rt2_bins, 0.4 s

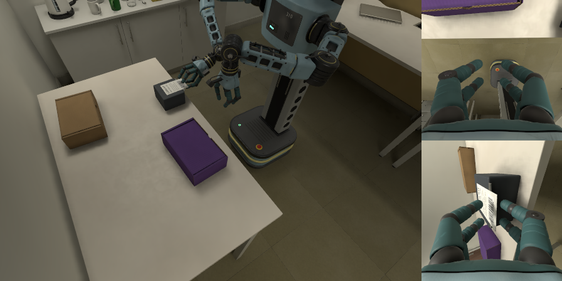R 599 -85 882, 91 0 -42, -42 -1 -91, 28, tips 19 -22 131, 19 22 131, -19 22 131, -19 -22 131. L 554 202 981, -1 0 -100, 0 -100 0, 30, tips 18 23 131, 19 -23 131, -19 -23 131, -19 23 131. Base. Camera 975 736 1618, -33 -49 -80, -85 52 3

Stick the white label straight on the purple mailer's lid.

0 128 128 128 128 128 128 217 128 133 128 128 124 128 128 125 128 128 132 128 128 128 128 128 128 128 186 128 128 128 128 128 128 128 128 128 128 128 128 128 128 128
